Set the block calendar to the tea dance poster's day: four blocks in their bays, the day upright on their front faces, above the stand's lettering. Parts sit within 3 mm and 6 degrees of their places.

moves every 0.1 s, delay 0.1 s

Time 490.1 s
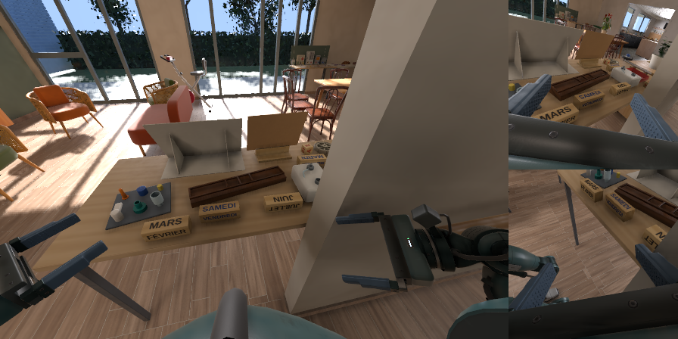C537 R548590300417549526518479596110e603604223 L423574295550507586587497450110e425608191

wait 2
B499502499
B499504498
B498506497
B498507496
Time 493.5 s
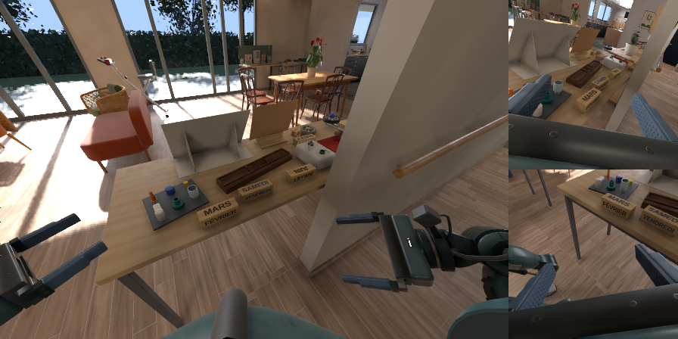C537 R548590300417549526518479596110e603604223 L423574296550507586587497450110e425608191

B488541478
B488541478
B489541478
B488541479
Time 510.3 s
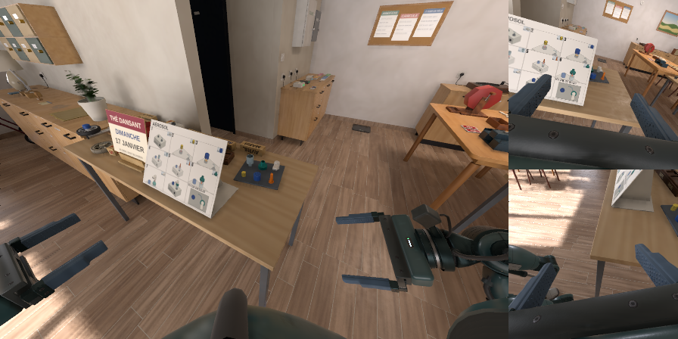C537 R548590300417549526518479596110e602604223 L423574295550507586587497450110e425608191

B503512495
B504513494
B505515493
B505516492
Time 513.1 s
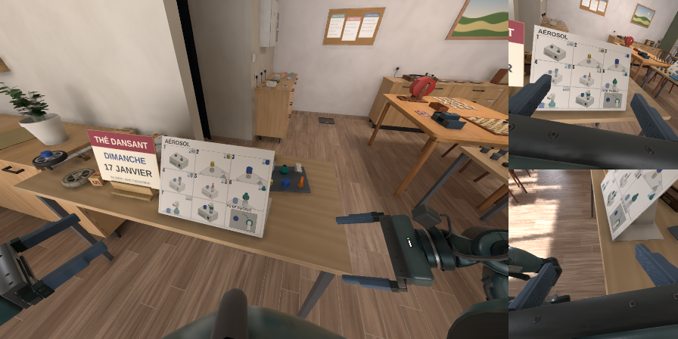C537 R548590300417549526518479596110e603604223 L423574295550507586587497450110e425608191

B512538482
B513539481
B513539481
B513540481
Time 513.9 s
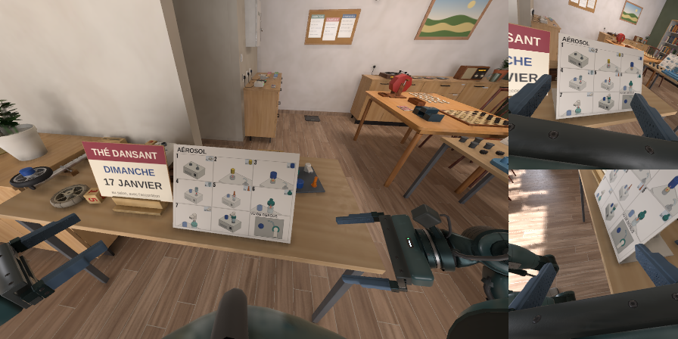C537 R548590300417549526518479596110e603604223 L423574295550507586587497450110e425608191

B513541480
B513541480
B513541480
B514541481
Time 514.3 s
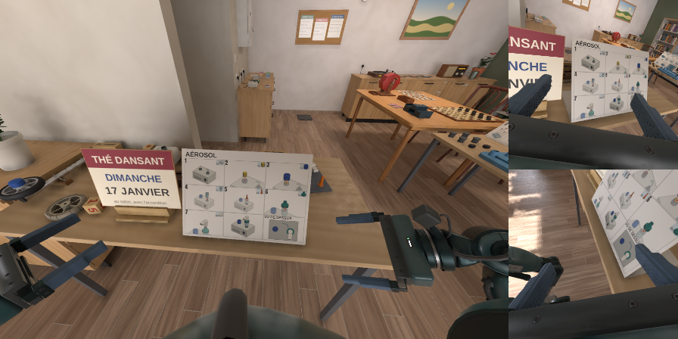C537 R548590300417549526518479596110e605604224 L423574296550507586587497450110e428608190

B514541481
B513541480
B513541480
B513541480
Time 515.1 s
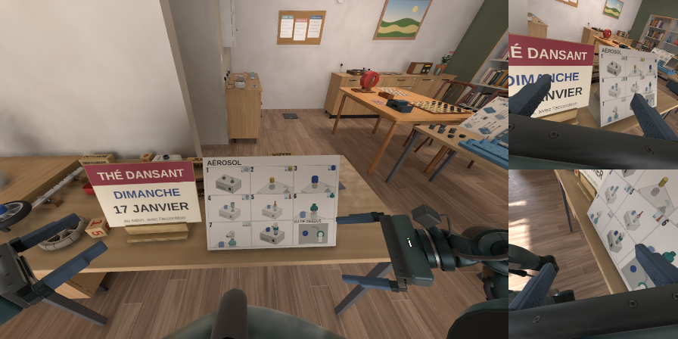C537 R548590300417549526518479596110e603604223 L423574296550507586587497450110e425608191

B513540481
B513539481
B513539481
B513539481
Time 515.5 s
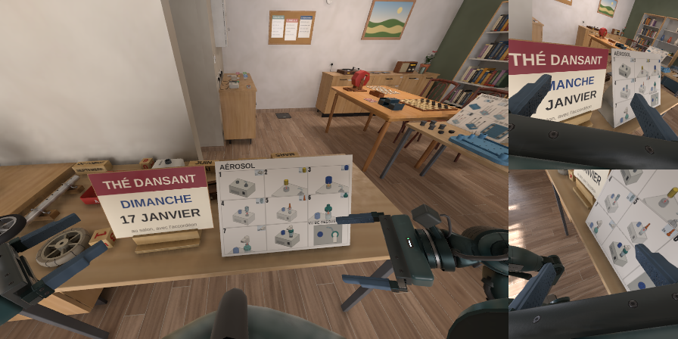C537 R548590300417549526518479596110e602604223 L423574296550507586587497450110e425608191

B512539482
B512537482
B512537482
B512536482
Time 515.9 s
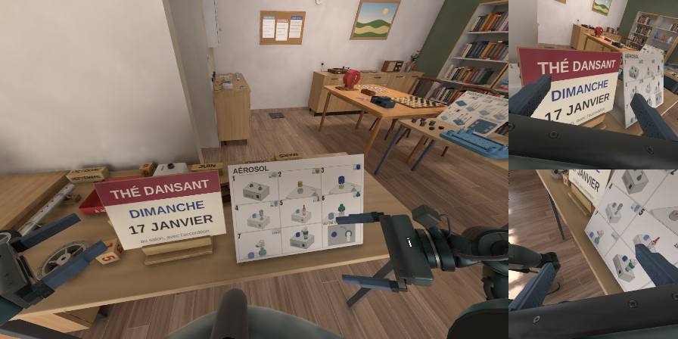C537 R548590300417549526518479596110e603604223 L423574295550507586587497450110e425608191

B511536483
B511536483
B511535484
B511534484
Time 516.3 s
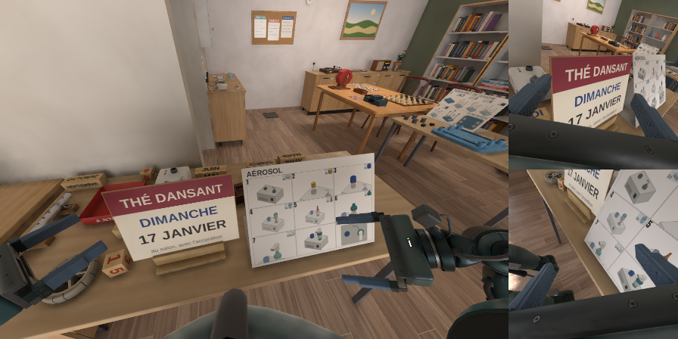C537 R548590300417549526518479596110e603604223 L423574296550507586587497450110e425608191

B511533484
B510532485
B510531485
B510530485
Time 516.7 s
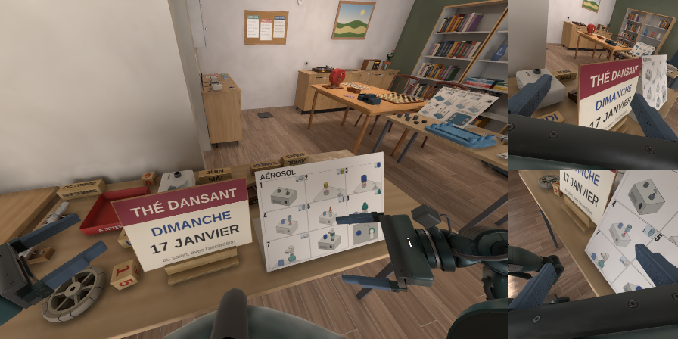C537 R548590300417549526518479596110e603604223 L423574296550507586587497450110e425608191

B509530486
B509529487
B509528487
B508526487
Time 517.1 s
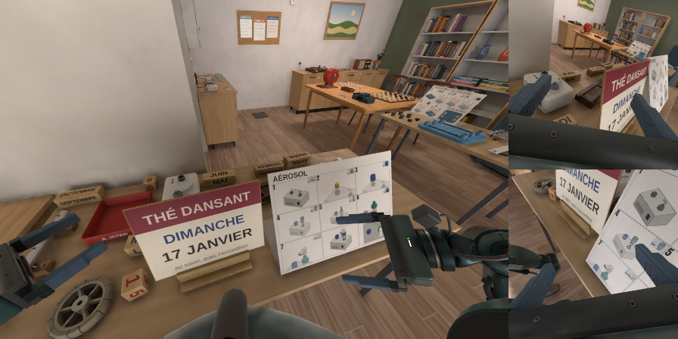C537 R548590300417549526518479596110e604604223 L423574295550507586587497450110e427608191

B508525488
B508524488
B508524489
B507523489
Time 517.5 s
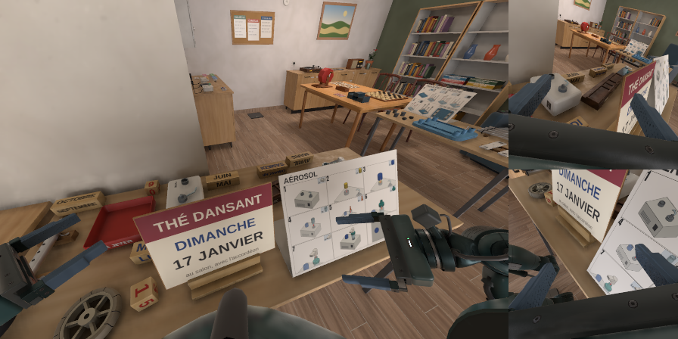C537 R548590300417549526518479596110e603604223 L423574295550507586587497450110e425608191

B506522490
B506520490
B506519491
B506518491
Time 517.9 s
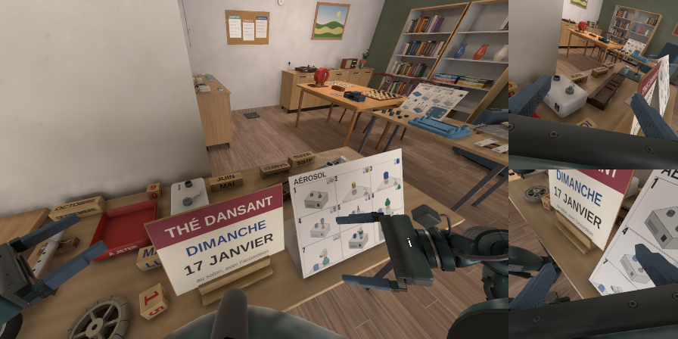C537 R548590300417549526518479596110e603604223 L423574295550507586587497450110e425608191

B505516492
B505515493
B504514494
B504513494
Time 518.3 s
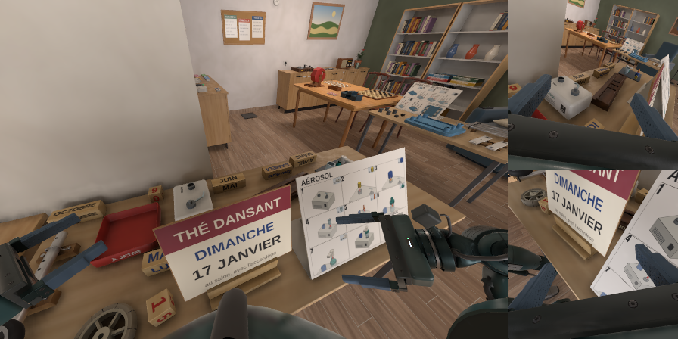C537 R548590300417549526518479596110e603604223 L423574295550507586587497450110e425608191

B504512494
B503511495
B503509496
B502508496
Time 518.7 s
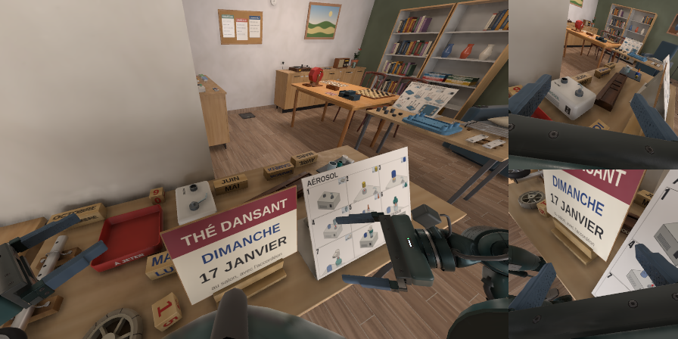C537 R548590300417549526518479596110e603604223 L423574296550507586587497450110e426608191

B502507496
B502506497
B501504498
B501502499
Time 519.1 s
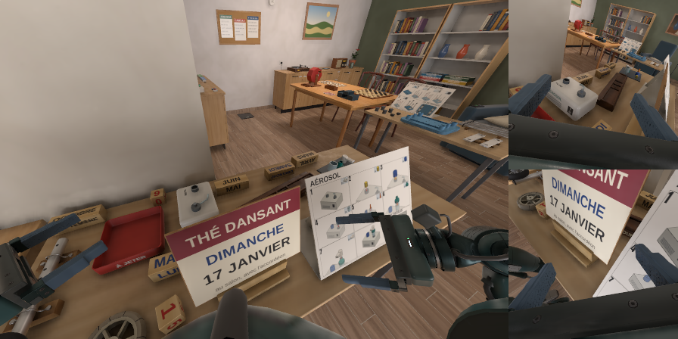C537 R548590300417549526518479596110e603604223 L423574295550507586587497450110e426608191

hold
hold
hold
hold
R500498500 L500498500
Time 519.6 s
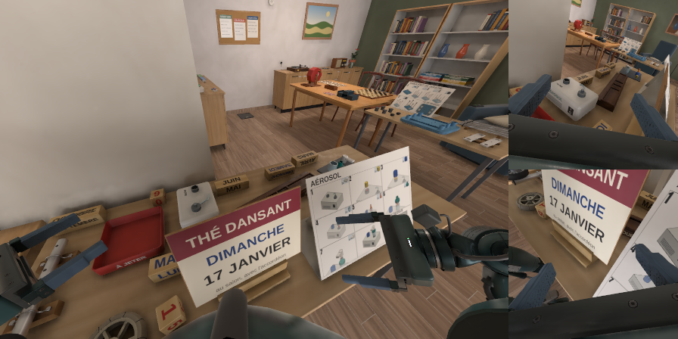C537 R548590300417549526518479596110e603604223 L423574295550507586587497450110e425608191

R500492500e500492500 L500492500e500492500
R500488500e499487499 L500488500e501487500
R500491500e499489499 L500491500e501489500
R500497500 L500497500
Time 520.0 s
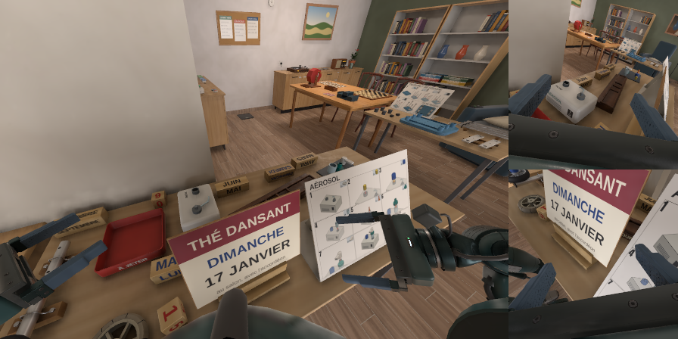C537 R548590300417549526518479596110e603604223 L423574296550507586587497450110e425608191

R500499500 L500499500
R500498500 L500498500
R500497500e500497500 L500497500e500497500
R500497500e499496499 L500497500e501496500
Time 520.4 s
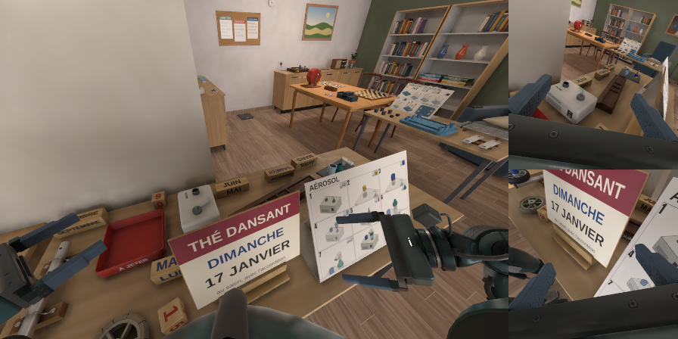C537 R548590300417549526518479596110e603604224 L423574295550507586587497450110e425608191

R500497500e499496499 L500497500e501496500
R500496500e500496500 L500496500e500496500
R500495500e500495500 L500495500e500495500
R500495500e500495500 L500495500e500495500
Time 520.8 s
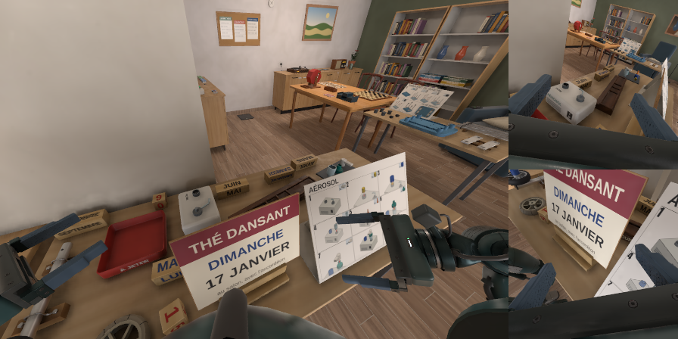C537 R548590300417549526518479596110e603604223 L423574295550507586587497450110e425608191

R500496500e500495500 L500496500e500495500
R500496500e500496500 L500496500e500496500
R500496500e500496500 L500496500e500496500
R500496500e500496500 L500496500e500496500
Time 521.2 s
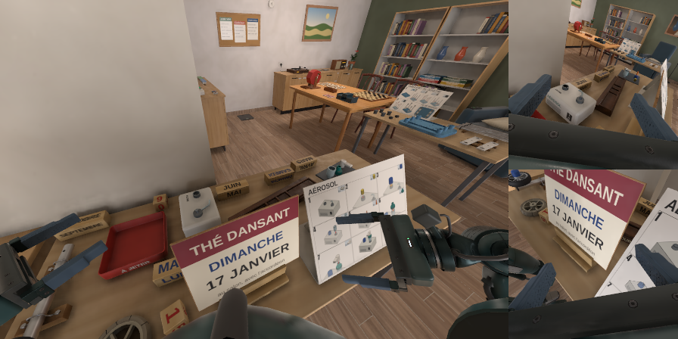C537 R548590300417549526518479596110e603604223 L423574295550507586587497450110e425608191

R500496500e500496500 L500497500e500496500
Re500497500 L500498500e500497500
R500499500 L500498500
R500499500
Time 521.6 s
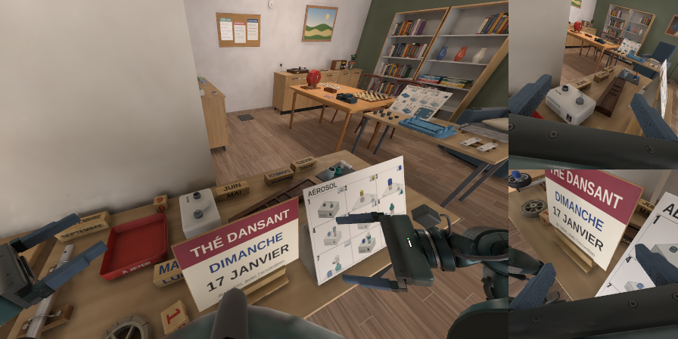C537 R548590300417549526518479596110e603604223 L423574295550507586587497450110e425608191

hold
hold
hold
B495497500
B484491500
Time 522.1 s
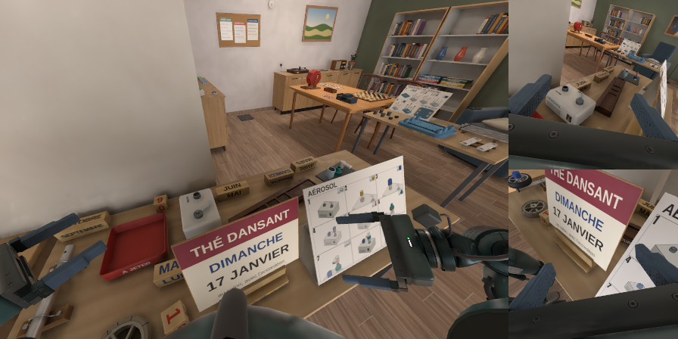C537 R548590300417549526518479596110e603604223 L423574295550507586587497450110e426608191

B472483500
B464479500
B466480499
B477486499
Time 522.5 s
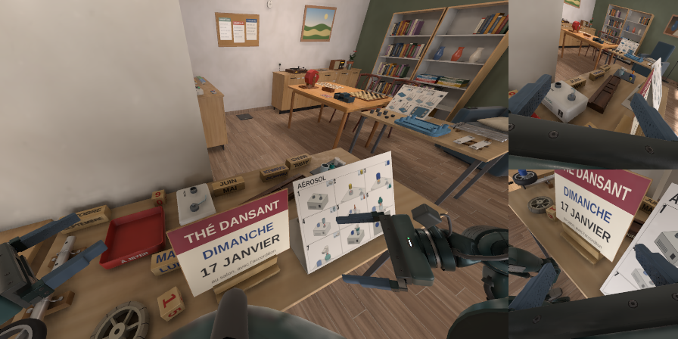C537 R548590300417549526518479596110e604604222 L423574296550507586587497450110e426608190

hold
hold
hold
hold
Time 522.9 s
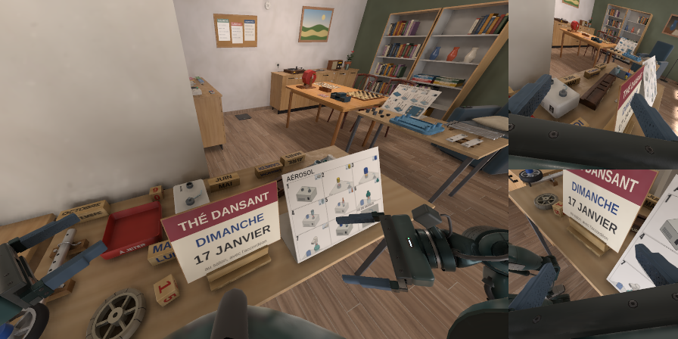C537 R548590300417549526518479596110e603604223 L423574295550507586587497450110e425608191

hold
hold
hold
hold
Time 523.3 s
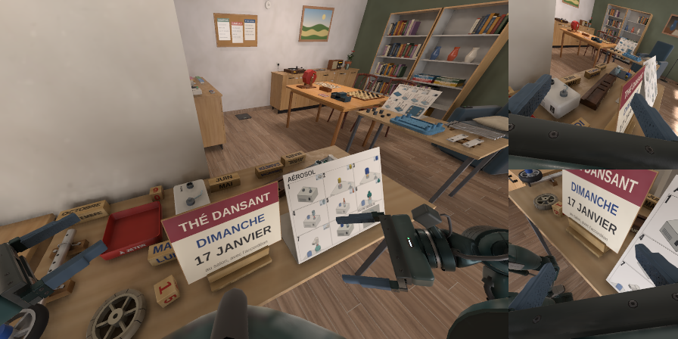C537 R548590300417549526518479596110e603604223 L423574295550507586587497450110e425608191

L501508498498502502463
L503518495495505505500
L505532492491508509500
L506543489488511513500
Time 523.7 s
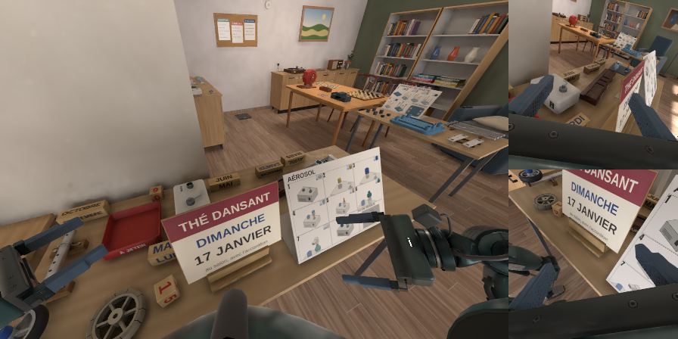C537 R548590300417549526518479596110e603604223 L425582294555517582583499444091e423606189

L506550487486512514500
L506552485485513515500
L505553485485513516500
L505553485485513515500
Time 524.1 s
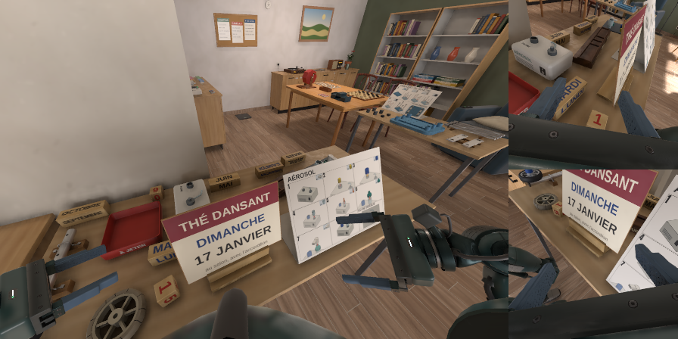C537 R548590300417549526518479596110e603604223 L427601288562542566572502431073e416601185

L507549488487511513500
L508543493490509510500
L507530498494506506500
L505518501497502503500
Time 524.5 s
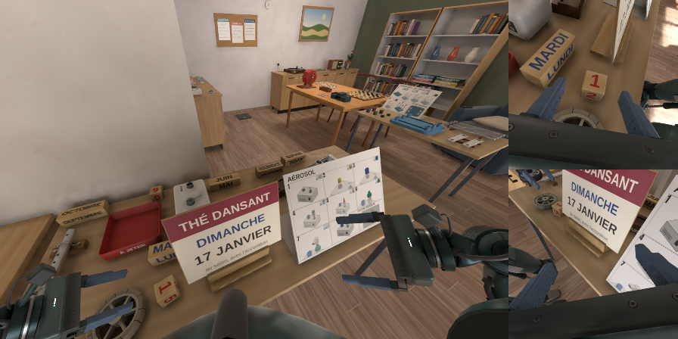C537 R548590300417549526518479596110e603604223 L431622284562563546560500420073e411598186

L503508501
L501502501
hold
L500500500
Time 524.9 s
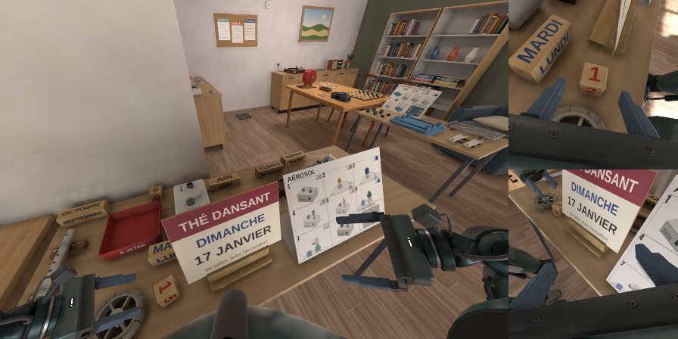C537 R548590300417549526518479596110e603604223 L432624284562564546560500420073e411599187

L500501500
L503504501
L506510503
L510518505500501500500
L514524507e510510507
